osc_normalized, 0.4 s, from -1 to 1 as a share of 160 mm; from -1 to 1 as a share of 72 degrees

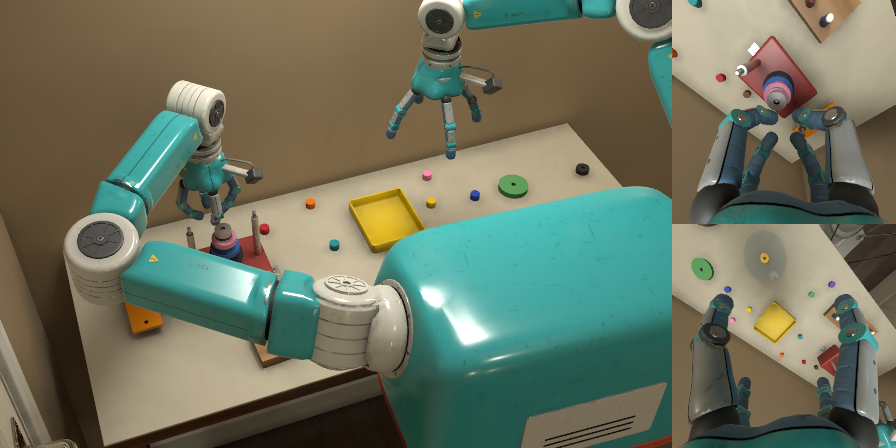R 419 12 305, 0 0 -100, 0 100 0, 126, tips 0 -73 123, 72 0 123, 0 72 123, -72 0 123. L 444 383 189, 0 0 -100, -99 -12 0, 27, tips 0 21 122, 18 0 121, 0 -19 121, -19 0 121. Base. Camera -634 479 1230, 68 -19 -71, -28 -96 0

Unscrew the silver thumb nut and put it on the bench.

[0.000, 0.000, 0.000, 0.000, 0.000, 0.000, -1.00, 0.000, 0.000, 0.000, 0.000, 0.000, 0.000, 0.000, 0.000, 0.000, 0.000, 0.000, 0.000, 0.007, -0.087, -0.226, 0.001, 0.000, -0.183, 0.43, 0.000, 0.000, 0.000, 0.000, 0.000, 0.000, 0.000, 0.000, 0.000, 0.000, 0.000, 0.000, 0.000, 0.000, 0.000]
